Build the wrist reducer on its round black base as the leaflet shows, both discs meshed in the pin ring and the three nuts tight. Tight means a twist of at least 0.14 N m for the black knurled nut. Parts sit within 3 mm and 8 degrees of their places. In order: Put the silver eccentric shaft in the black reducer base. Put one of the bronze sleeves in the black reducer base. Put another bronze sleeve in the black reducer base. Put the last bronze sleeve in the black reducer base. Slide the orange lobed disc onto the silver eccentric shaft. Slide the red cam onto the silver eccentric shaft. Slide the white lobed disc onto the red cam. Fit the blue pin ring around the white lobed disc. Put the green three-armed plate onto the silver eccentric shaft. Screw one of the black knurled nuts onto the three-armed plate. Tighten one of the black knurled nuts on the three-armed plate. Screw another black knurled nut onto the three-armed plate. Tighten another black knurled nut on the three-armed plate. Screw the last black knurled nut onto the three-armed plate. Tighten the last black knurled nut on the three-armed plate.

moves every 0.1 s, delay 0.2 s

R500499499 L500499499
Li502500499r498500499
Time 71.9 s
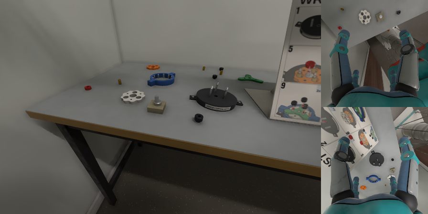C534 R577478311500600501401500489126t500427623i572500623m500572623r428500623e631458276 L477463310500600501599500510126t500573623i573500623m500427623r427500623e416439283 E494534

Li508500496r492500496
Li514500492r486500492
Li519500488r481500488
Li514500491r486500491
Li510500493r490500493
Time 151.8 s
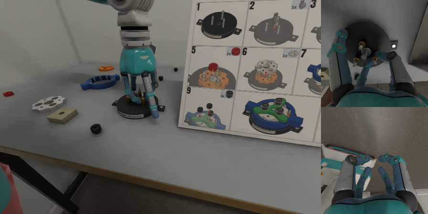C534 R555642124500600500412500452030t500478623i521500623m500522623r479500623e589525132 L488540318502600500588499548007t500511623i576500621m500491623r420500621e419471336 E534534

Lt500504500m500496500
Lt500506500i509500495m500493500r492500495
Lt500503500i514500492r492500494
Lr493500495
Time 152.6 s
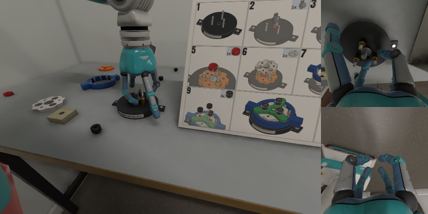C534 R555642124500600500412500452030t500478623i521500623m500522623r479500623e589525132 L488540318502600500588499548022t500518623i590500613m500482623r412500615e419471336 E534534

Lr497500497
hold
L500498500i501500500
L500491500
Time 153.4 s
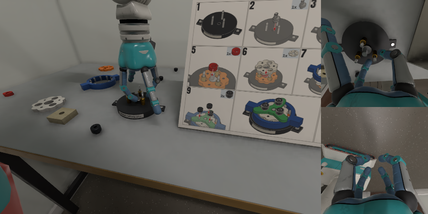C534 R555642124500600500412500452030t500478623i521500623m500522623r479500623e589525132 L488536318502600500588499548023t500518623i597500608m500482624r409500613e418469336 E534534

L460482527500482500500
L450492533499477501500
L448497534499476501500
L449499534500476501500
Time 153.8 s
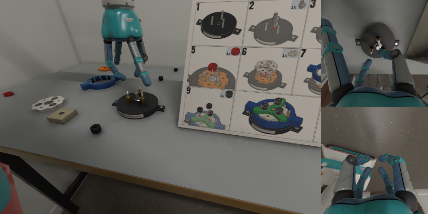C534 R555642124500600500412500452030t500478623i521500623m500522623r479500623e589525132 L479525324502600500580498561023t500518623i596500609m500482624r409500613e406461331 E534534

L450499533501477501500
L456499529500480501500
L464499524500484501500
L475499517500489501500
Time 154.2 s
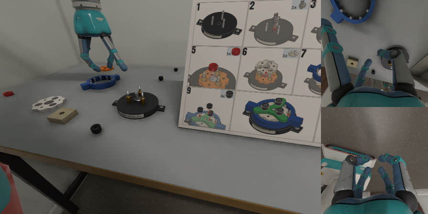C534 R555642124500600500412500452030t500478623i521500623m500522623r479500623e589525132 L456524339501600500553500585023t500518623i596500609m500482624r409500613e388454318 E534534

L484499511501493500500
L493499505501496500500
hold
L500499500
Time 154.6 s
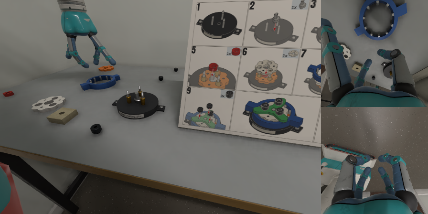C534 R555642124500600500412500452030t500478623i521500623m500522623r479500623e589525132 L444524348500600500536500593023t500518623i596500609m500482624r409500613e383451312 E534534

hold
B501500499
B510500492
B524500480
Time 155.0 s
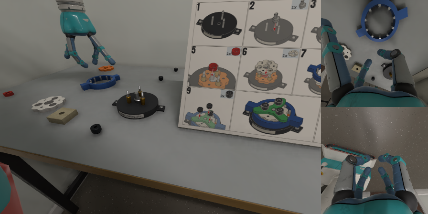C534 R555642124500600500412500452030t500478623i521500623m500522623r479500623e589525132 L443524348500600500535500594023t500518623i596500609m500482624r409500613e383451312 E534534

B535499469
B539500464
L500499500 B533500467
B520499479
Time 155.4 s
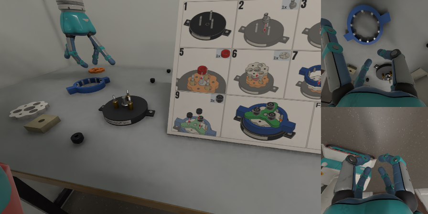C534 R555643124500600500412500452030t500478623i521500623m500522623r479500623e588525132 L443524348500600500535500594023t500518623i596500609m500482624r409500613e383451312 E534534

hold
L497497497
hold
hold
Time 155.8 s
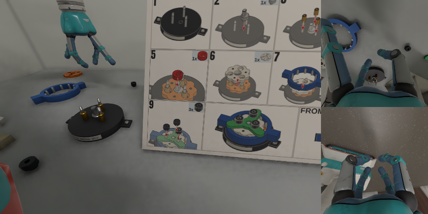C534 R554642124500600500412500452030t500478623i521500623m500522623r479500623e588525131 L443524348500600500535500594023t500518623i596500609m500482624r409500613e383451311 E534534

hold
hold
hold
hold
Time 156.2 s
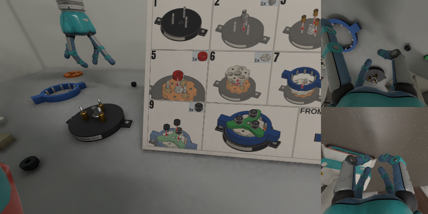C534 R555642124500600500412500452030t500478623i521500623m500522623r479500623e589525132 L443524348500600500535500594023t500518623i596500609m500482624r409500613e383451312 E534534

L492499503500499500500t500504500m500496500 B500500500
L482499506500497500500t500513500m500487500
L471499511500495500500t500520500m500479500
L462499517500493500500t500525500m500474500
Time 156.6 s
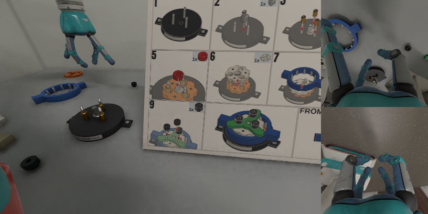C534 R555642124500600500412500452030t500478623i521500623m500522623r479500623e589525132 L442524348500600500534500594024t500519623i596500609m500481624r409500613e382451311 E534534

L453499523500492500500t500525500m500474500
L447498529500491500500m500482499
L448499535500490500500
L450499540500489500500
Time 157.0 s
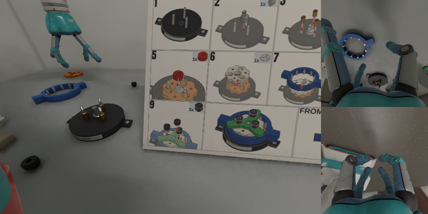C534 R555642124500600500412500452030t500478623i521500623m500522623r479500623e589525132 L426524356500600500525500597078t500546624i596500609m500455624r409500613e379448305 E534534

L458500546501490500500
L466503550501490501500
L474513546500491501500
L481524538500494500500
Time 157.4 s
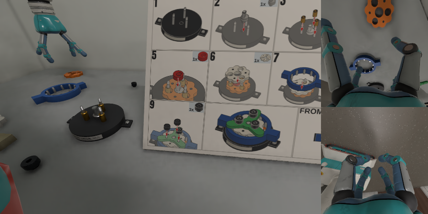C534 R555643124500600500412500452030t500478623i521500623m500522623r479500623e589525132 L404524373501600500509500600096t500555624i596500609m500446623r409500613e380450308 E534534

L488532524501496501500
L494534512
L498528505e508513507
L500519501e505506505
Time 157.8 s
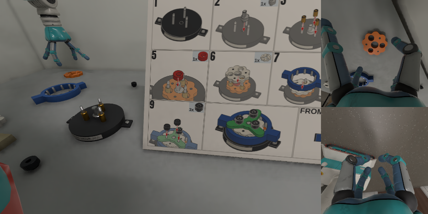C534 R555642124500600500412500452030t500478623i521500623m500522623r479500623e589525132 L395534389500600499499501600096t500555624i596500609m500446623r409500613e388463319 E534534

L501508500
hold
hold
hold
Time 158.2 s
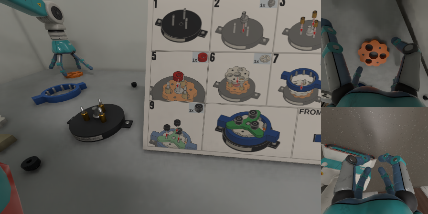C534 R555643124500600500412500452030t500478623i521500623m500522623r479500623e588526132 L394544391500600500498500600096t500555624i596500609m500446623r409500613e390467322 E534534

hold
hold
hold
L500502499
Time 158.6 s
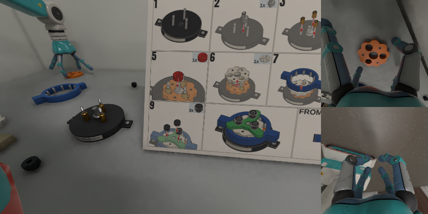C534 R555643124500600500412500452030t500478623i521500623m500522623r479500623e588526132 L394544391500600500498500600096t500555624i596500609m500446623r409500613e390467322 E534534

L500506499
L500508499
L500506499
L499503500
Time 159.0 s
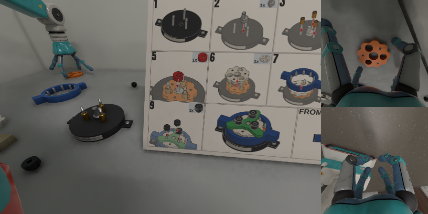C534 R555643124500600500412500452030t500478623i521500623m500522623r479500623e588526132 L395545391500600500498500600096t500555624i596500609m500446623r409500613e390468322 E534534

L500500500
hold
hold
hold
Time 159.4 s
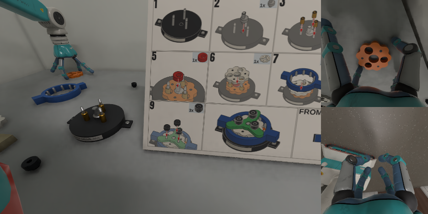C534 R555643124500600500412500452030t500478623i521500623m500522623r479500623e588526132 L394547390500600500498500600096t500555624i596500609m500446623r409500613e391469322 E534534

Lt500494499m500505500r495500496
hold
Lm500505500
Lt500498500m500505500
Lm500505500
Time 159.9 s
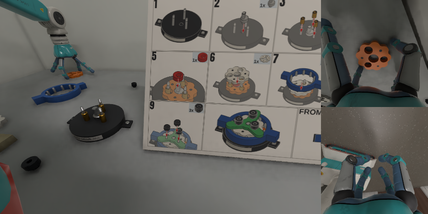C534 R555643124500600500412500452030t500478623i521500623m500522623r479500623e588526132 L395547390500600500498500600088t500550623i596500609m500449623r406500611e391469322 E534534

Lt500499500m500505500
Lt500498500m500505500
Lt500496500m500505500
Lm500505500
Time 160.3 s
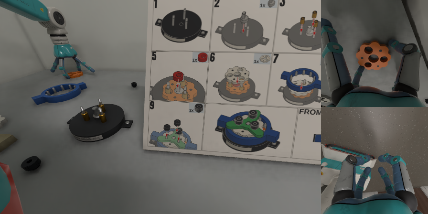C534 R555643124500600500412500452030t500478623i521500623m500522623r479500623e588526132 L395547390500600500498500600081t500549623i596500609m500454623r404500609e391469322 E534534

Lt500495500m500505500
Lt500495500m500505500
Lt500496500m500505499
Lt500490499i498500502m500515497r502500502
Lt500484497i495500504m500524494r505500504
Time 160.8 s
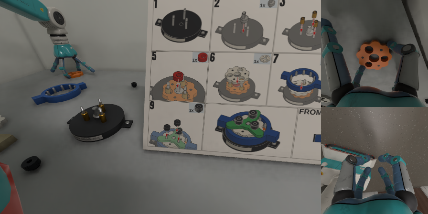C534 R555643124500600500412500452030t500478623i521500623m500522623r479500623e588526132 L395547390500600500498500600072t500544623i596500609m500459623r404500609e391469322 E534534

Lt500483496i493500505m500525493r507500506
Lt500481496i495500504m500526493
Li495500504r505500504
Li494500504r505500504
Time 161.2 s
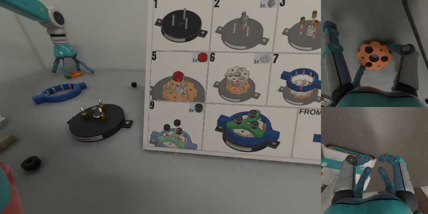C534 R555643124500600500412500452030t500478623i521500623m500522623r479500623e588526132 L395547390500600500498500600069t500543623i590500613m500460623r409500613e391469322 E534534

hold
L500494500i495500503
L500486500i495500503
L499476500
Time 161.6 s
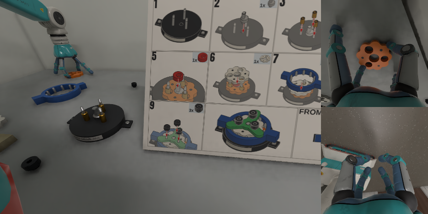C534 R555643124500600500412500452030t500478623i521500623m500522623r479500623e588526132 L395547390500600500498500600069t500543623i584500618m500460623r414500617e391469322 E534534

L500466499
L504459497500501499500
L511458492500505499500
L524468484499512500500
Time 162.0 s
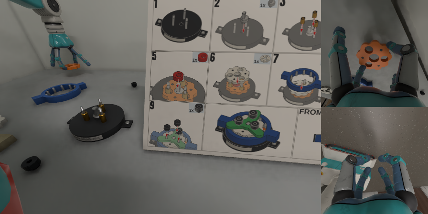C534 R555643124500600500412500452030t500478623i521500623m500522623r479500623e588526132 L395536390500600500499500600069t500543623i580500620m500460623r414500617e389464321 E534534

L540484474499519500500
L549495468500523500500
L552498465500525500500
L552499465499525500500i498500501r501500501
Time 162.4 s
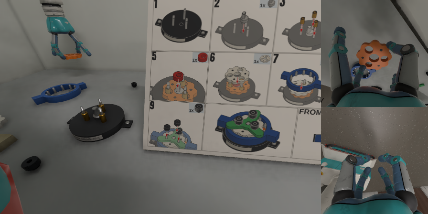C534 R555643124500600500412500452030t500478623i521500623m500522623r479500623e588526132 L408525382500600500520500598069t500543623i580500620m500460623r414500617e385456315 E534534

L552500466499525499500
L553500465499526499500
L553499465499526500500
L552499466500525500500
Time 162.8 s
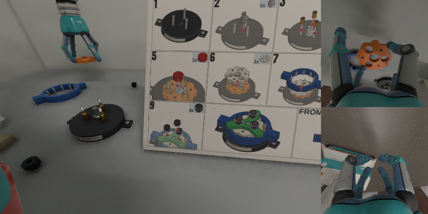C534 R555643124500600500412500452030t500478623i521500623m500522623r479500623e588526132 L431525366500600500556500583069t500543623i579500621m500460623r416500618e384453313 E534534

L551499467500524499500e517506516
L547499469499522499500e519506517
L540499473499519500500e520508517
L529499480500515500500e516508513
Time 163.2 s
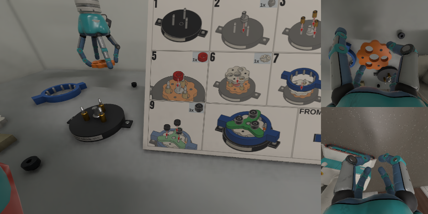C534 R555643124500600500412500452030t500478623i521500623m500522623r479500623e588526132 L454524352500600500583500556069t500543623i578500621m500460623r416500618e389456319 E534534

L520499487500510500500e512503509
L511499492499505500500e509502506
hold
hold
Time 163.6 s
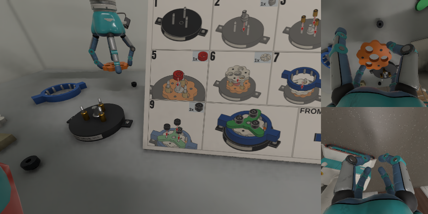C534 R555642124500600500412500452030t500478623i521500623m500522623r479500623e589525132 L466524344500600500592500538069t500543623i578500621m500460623r416500618e396458325 E534534

L500499500500500499500
hold
hold
B500500503
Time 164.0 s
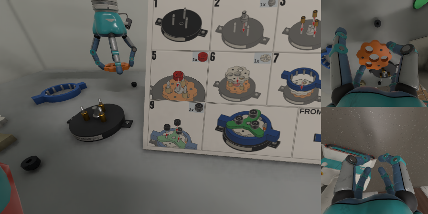C534 R555643124500600500412500452030t500478623i521500623m500522623r479500623e589525132 L467524343500600500593500538069t500543623i578500621m500460623r416500618e397459325 E534534

B499500513
B497500529
L498498499 B496500544
R501499500 B495501554
